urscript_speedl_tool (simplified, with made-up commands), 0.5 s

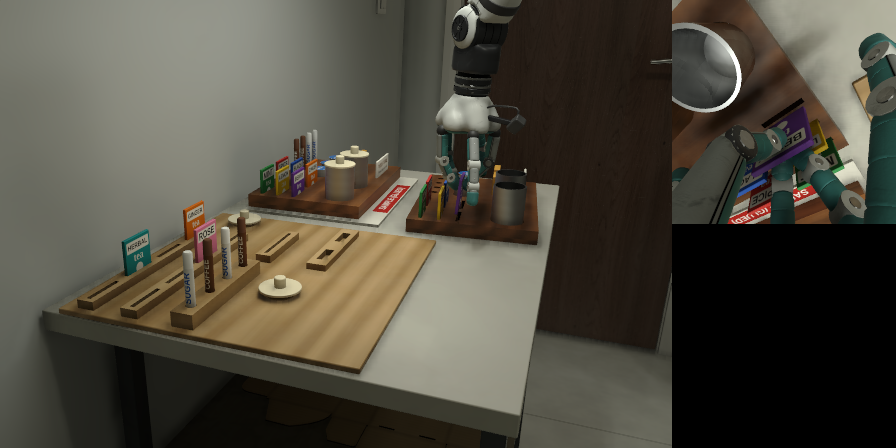R 217 283 1054, -4 100 3, -96 -5 29, 3, tips 0 -10 147, 89 -29 146, 6 6 147, -7 7 147, -89 -29 145. Base. Camera 1174, 0 33 95, 100 -1 0

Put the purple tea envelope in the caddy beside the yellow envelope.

speedl(in_tool([0.001, 0.004, 0.014, 0.14, 0.02, -0.02]), a=5)
rq_move(255)
set_thumb([0.000, 0.000, 0.000])
set_index([0.000, 0.000, 0.000])
set_middle([0.000, 0.000, 0.000])
set_ring([0.000, 0.000, 0.000])
set_little([0.000, 0.000, 0.000])
set_base([0.000, 0.000, 0.000])
